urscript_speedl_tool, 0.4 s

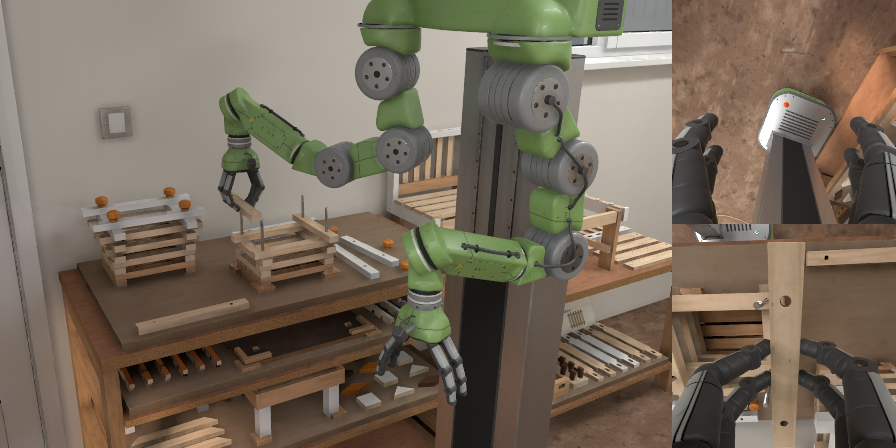R -240 525 1675, 1 100 0, -87 0 -50, 22, tips 19 -17 146, 18 21 146, -18 19 146, -18 -19 146. L 157 660 1059, 0 100 0, -78 0 63, 126, tips 18 74 147, 18 -74 147, -18 -74 147, -18 74 147. Base. Camera 770, 0 33 95, 100 -1 0

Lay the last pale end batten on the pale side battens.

speedl(in_tool([-0.009, -0.049, 0.006, 0.00, 0.00, -0.04]), a=5) # right
rq_move(241) # right
set_thumb([0.000, 0.000, 0.000]) # right
set_index([0.000, 0.000, 0.000]) # right
set_middle([0.000, 0.000, 0.000]) # right
set_ring([0.000, 0.000, 0.000]) # right
speedl(in_tool([0.000, 0.000, 0.000, 0.00, 0.00, 0.00]), a=5) # left
rq_move(0) # left
set_thumb([0.000, 0.000, 0.000]) # left
set_index([0.000, 0.000, 0.000]) # left
set_middle([0.000, 0.000, 0.000]) # left
set_ring([0.000, 0.000, 0.000]) # left
set_base([0.000, 0.000, 0.000])
